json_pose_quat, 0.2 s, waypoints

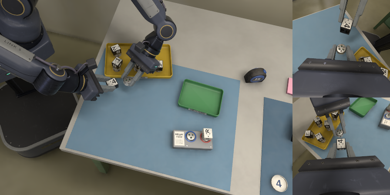R 409 354 118, -2 70 -71, 100 2 0, 29. L 401 431 79, 18 -68 -71, -97 -26 0, 32. Camera 808 243 865, -36 24 -90, 46 89 6
{"right": {"position": [0.409, 0.354, 0.118], "rotation": [0.272, -0.647, -0.661, -0.267], "gripper": 0.029}, "left": {"position": [0.401, 0.431, 0.079], "rotation": [0.233, 0.733, -0.562, 0.303], "gripper": 0.032}}

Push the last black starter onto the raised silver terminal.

{"right": {"position": [0.411, 0.379, 0.138], "rotation": [0.291, -0.599, -0.704, -0.246], "gripper": 0.000}, "left": {"position": [0.402, 0.428, 0.079], "gripper": 0.000}}
